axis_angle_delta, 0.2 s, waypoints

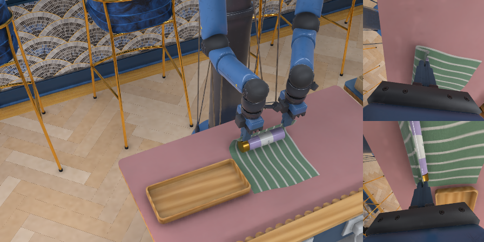R 459 -232 87, -10 0 -99, 99 3 -10, 2. L 452 -67 87, -10 0 -99, 99 3 -10, 2. Base. Camera 1365 -815 1201, -67 26 -70, 37 93 -1

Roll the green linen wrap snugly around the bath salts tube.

right position: 3.7 0.1 -1.6; rotation: -0.07 1.00 0.00 8.7; gripper: 0.0
left position: 3.7 0.1 -1.5; rotation: -0.04 1.00 0.00 8.8; gripper: 0.0
base: 0.0 0.0 0.0
